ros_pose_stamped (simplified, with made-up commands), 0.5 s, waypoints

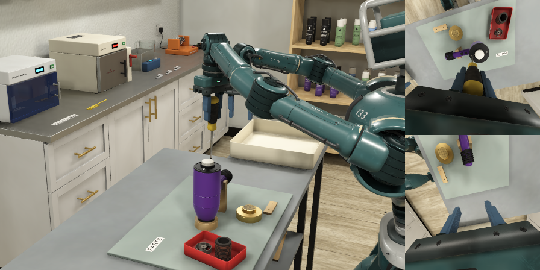R 500 -279 1111, 0 0 -100, 100 -8 0, 55. L 532 -34 1177, 1 0 -100, 53 85 1, 29. Base. Camera 149 1352 1622, 27 -90 -33, -96 -29 2
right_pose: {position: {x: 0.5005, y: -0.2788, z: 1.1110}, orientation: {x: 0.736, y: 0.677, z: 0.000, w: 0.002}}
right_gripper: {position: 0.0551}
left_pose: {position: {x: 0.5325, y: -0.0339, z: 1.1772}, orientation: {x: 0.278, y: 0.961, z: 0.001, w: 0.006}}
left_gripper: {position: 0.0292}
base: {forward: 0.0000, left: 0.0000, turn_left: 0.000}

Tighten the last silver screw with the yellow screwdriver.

right_pose: {position: {x: 0.5009, y: -0.2786, z: 1.1112}, orientation: {x: 0.736, y: 0.677, z: 0.000, w: 0.002}}
left_pose: {position: {x: 0.5325, y: -0.0339, z: 1.1832}, orientation: {x: 0.049, y: 0.999, z: 0.001, w: 0.004}}
left_gripper: {position: 0.0010}
base: {forward: 0.0001, left: 0.0000, turn_left: 0.000}
